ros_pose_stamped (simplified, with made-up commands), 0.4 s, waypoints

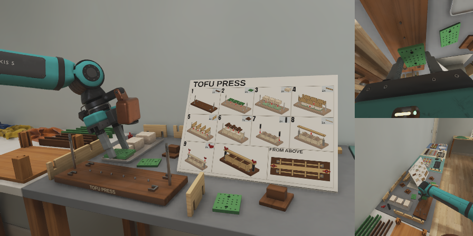R 563 -173 945, 11 -33 -94, 95 31 1, 57. Base. Camera 126 -773 1185, 75 63 -22, 63 -77 -7
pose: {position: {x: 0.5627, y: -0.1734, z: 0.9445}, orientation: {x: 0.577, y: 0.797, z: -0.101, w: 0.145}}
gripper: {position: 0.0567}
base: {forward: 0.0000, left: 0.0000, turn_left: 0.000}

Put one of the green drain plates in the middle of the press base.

pose: {position: {x: 0.5422, y: -0.1758, z: 0.9048}, orientation: {x: 0.617, y: 0.767, z: -0.109, w: 0.135}}
gripper: {position: 0.0468}
base: {forward: 0.0000, left: -0.0001, turn_left: 0.000}
